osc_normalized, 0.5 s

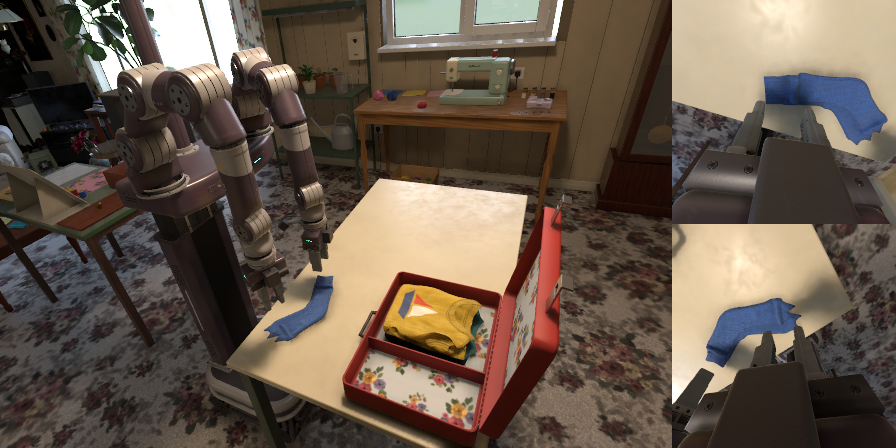R 360 -231 142, 0 0 -100, -47 -88 0, 26. L 367 -10 97, -1 0 -100, 17 -99 0, 48. Base. Camera 854 -727 770, -42 73 -54, 89 44 -11

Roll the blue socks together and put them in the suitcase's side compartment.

[0.000, 0.000, 0.000, 0.000, 0.000, 0.000, 0.45, 0.003, -0.006, -0.030, 0.001, 0.003, -0.551, -0.03, 0.000, 0.000, 0.000]
